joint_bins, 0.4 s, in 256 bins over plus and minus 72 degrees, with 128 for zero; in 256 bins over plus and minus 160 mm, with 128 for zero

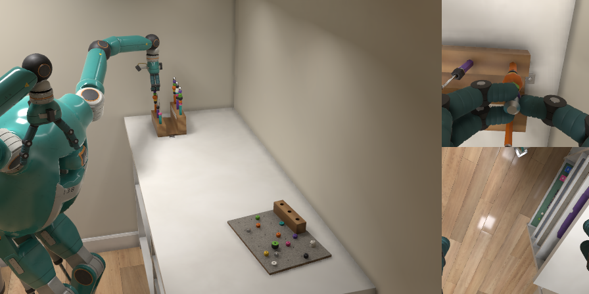R joints 170 100 -92 121 140 -115 4, 278 -284 1166, -1 0 -100, 47 88 0, 126, tips 0 -75 146, 12 74 147, -12 74 147. L joints 94 139 -104 59 -56 84 59, 89 795 966, 0 0 -100, -54 84 0, 1, tips 0 11 129, 12 -6 130, -12 -8 130. Torso joints 395. Base. Camera 1095 -1332 1772, -27 86 -43, 95 30 0

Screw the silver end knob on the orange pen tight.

128 128 128 128 128 128 128 255 128 128 128 128 128 128 128 128 128 138 128 129 127 119 133 44 0 128 129 129 128 128 128 128 127 129 128 128 128 128
